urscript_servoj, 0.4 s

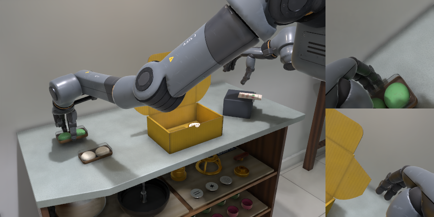R joints 16 36 -52 120 -6 -53 59, 520 -1 195, 29 26 -92, 89 28 36, 66, tips 17 5 124, 27 88 125, 6 88 125, -16 89 121. L joints 21 40 6 52 43 -47 -13, 589 600 42, -1 0 -100, -98 -20 1, 52, tips 17 -12 124, 27 -80 125, 6 -80 124, -13 -40 60. Torso joints 810. Base. Camera -350 587 522, 86 -30 -41, -34 -94 -2
servoj([0.2808, 0.6271, -0.9085, 2.1012, -0.1010, -0.9312, 1.0274]) # right
rq_move(79) # right
set_thumb([0.017, 0.005, 0.124]) # right
set_index([0.027, 0.088, 0.125]) # right
set_middle([0.006, 0.088, 0.125]) # right
set_ring([-0.016, 0.089, 0.121]) # right
servoj([0.3689, 0.6896, 0.1015, 0.9054, 0.7499, -0.8213, -0.2248]) # left
rq_move(118) # left
set_thumb([0.017, -0.012, 0.124]) # left
set_index([0.027, -0.080, 0.125]) # left
set_middle([0.006, -0.080, 0.124]) # left
set_ring([-0.013, -0.040, 0.060]) # left
set_torso([0.810])
set_base([0.000, 0.000, 0.0000])

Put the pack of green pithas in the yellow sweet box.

servoj([0.2799, 0.6277, -0.9083, 2.1025, -0.1016, -0.9312, 1.0277]) # right
set_thumb([0.017, 0.005, 0.123]) # right
set_middle([0.006, 0.089, 0.125]) # right
set_ring([-0.017, 0.088, 0.121]) # right
servoj([0.2211, 0.7322, 0.1756, 1.2976, 0.6926, -1.0479, -0.0466]) # left
rq_move(157) # left
set_thumb([0.017, -0.022, 0.123]) # left
set_index([0.027, -0.076, 0.124]) # left
set_middle([0.006, -0.074, 0.123]) # left
set_ring([-0.013, -0.041, 0.057]) # left
set_base([0.000, 0.000, -0.0001])
